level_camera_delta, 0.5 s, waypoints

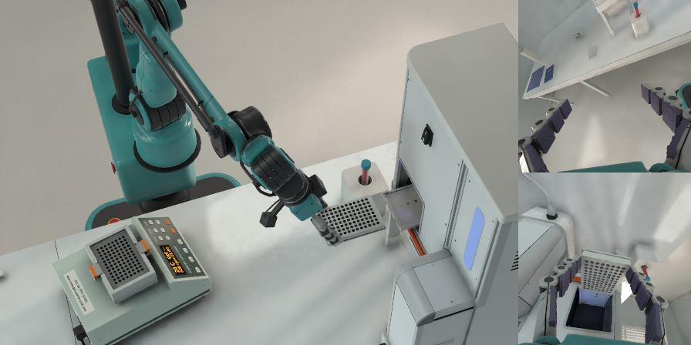R 61 1484 982, 41 90 13, -30 0 95, 80. L 90 1403 1773, 53 62 -58, -85 37 -38, 116. Camera 1778, -4 80 60, 100 5 0

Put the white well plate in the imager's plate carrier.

R601490533500500499490 L500500500500500500500
